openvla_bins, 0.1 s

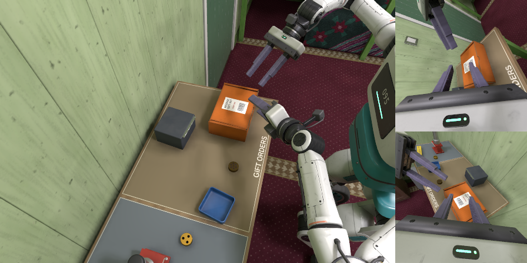R 202 -185 926, -59 75 28, -58 -64 50, 50. L 195 -86 880, -30 -45 84, 57 62 54, 50. Base. Camera 842, -4 -58 -81

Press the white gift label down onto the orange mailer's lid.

done
